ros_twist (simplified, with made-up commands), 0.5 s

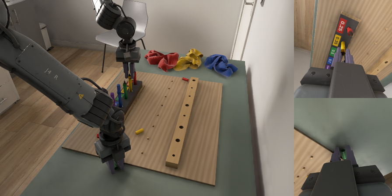R 156 -346 818, 0 0 -100, -63 -77 0, 22. L 62 42 927, -1 1 -100, 98 18 0, 14. Base. Camera 397 -755 1426, -25 77 -59, 95 30 -1

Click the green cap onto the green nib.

right_twist: {linear: {x: 0.000, y: 0.000, z: -0.001}, angular: {x: 0.00, y: 0.00, z: 0.00}}
right_gripper: {position: 0.000}
left_twist: {linear: {x: -0.001, y: 0.000, z: -0.002}, angular: {x: 0.00, y: 0.00, z: 0.00}}
left_gripper: {position: 0.029}
cmd_vel: {linear: {x: 0.000, y: 0.000}, angular: {z: 0.000}}
